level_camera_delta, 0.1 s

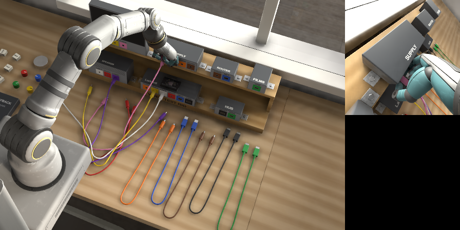R 17 1254 1060, -26 95 20, 88 31 -36, 13, tips 12 21 91, 14 57 91, 6 36 57. Base. Camera 2160, 3 83 56, 100 -4 0

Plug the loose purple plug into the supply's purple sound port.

R500498498500500500499t501501499i499500500m500500505 B500500500
